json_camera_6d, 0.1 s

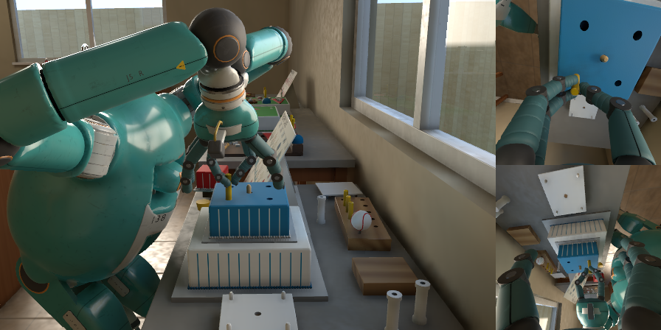R -24 24 697, 6 77 64, -100 -1 10, 126, tips 0 -72 145, 12 71 147, -12 71 147. L -35 26 903, -1 96 26, 100 -2 9, 0, tips 0 8 145, 12 -9 146, -12 -8 146. Base. Camera 474, -2 -97 -26
{"right": {"position": [-0.024, 0.024, 0.697], "rotation": [-0.081, 0.641, -0.763, -0.995, -0.007, 0.100], "gripper": 0.126, "thumb": [0.000, -0.072, 0.145], "index": [0.012, 0.071, 0.147], "middle": [-0.012, 0.071, 0.147]}, "left": {"position": [-0.035, 0.026, 0.903], "rotation": [-0.088, -0.265, 0.960, 0.996, -0.017, 0.087], "gripper": 0.000, "thumb": [0.000, 0.008, 0.145], "index": [0.012, -0.009, 0.146], "middle": [-0.012, -0.008, 0.146]}, "base": [0.000, 0.000, 0.000]}

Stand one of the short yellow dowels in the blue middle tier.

{"right": {"position": [-0.024, 0.024, 0.697], "rotation": [-0.082, 0.640, -0.764, -0.995, -0.008, 0.100], "gripper": 0.126, "thumb": [0.000, -0.072, 0.146], "index": [0.012, 0.071, 0.147], "middle": [-0.012, 0.071, 0.147]}, "left": {"position": [-0.035, 0.038, 0.906], "rotation": [-0.088, -0.267, 0.960, 0.996, -0.016, 0.086], "gripper": 0.000, "thumb": [0.000, 0.001, 0.142], "index": [0.012, -0.003, 0.144], "middle": [-0.012, -0.002, 0.144]}, "base": [0.000, 0.000, 0.000]}
